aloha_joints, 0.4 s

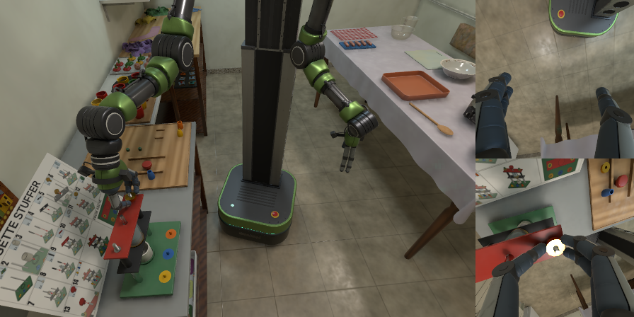R joints 3 37 56 6 -65 166, 709 -248 231, -19 -3 -98, -97 -16 19, 22, tips 0 -21 145, 12 18 146, -12 20 147. L joints 47 -18 90 -28 -100 -45, 170 390 24, 0 0 -100, -100 0 0, 126, tips 0 75 145, 12 -74 147, -12 -74 147. Torso joints 816. Base. Camera 1054 169 809, -68 -20 -70, -26 97 -2
[0.820, -0.318, 1.573, -0.493, -1.751, -0.783, 1.00, 0.000, 0.075, 0.145, 0.012, -0.074, 0.147, -0.012, -0.074, 0.147, 0.051, 0.647, 0.985, 0.113, -1.136, 2.905, 0.18, 0.000, -0.021, 0.145, 0.012, 0.018, 0.146, -0.012, 0.020, 0.147, 0.816, 0.000, 0.000, 0.000]

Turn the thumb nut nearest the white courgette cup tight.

[0.819, -0.317, 1.573, -0.493, -1.751, -0.782, 1.00, 0.000, 0.075, 0.145, 0.012, -0.074, 0.147, -0.012, -0.074, 0.147, 0.072, 0.676, 0.939, 0.391, -1.289, 2.235, 0.22, 0.000, -0.023, 0.145, 0.012, 0.021, 0.146, -0.012, 0.022, 0.146, 0.816, 0.000, 0.000, 0.000]
